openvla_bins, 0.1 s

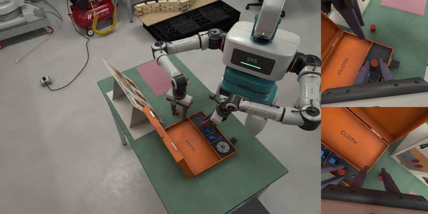R 103 46 1277, 6 63 77, -86 -36 36, 52. L 240 86 1262, -34 40 85, 50 -68 53, 36. Base. Camera 1087, -5 -63 -77

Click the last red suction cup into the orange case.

126 119 133 128 128 128 104 130 124 119 128 128 128 140 128 128 128
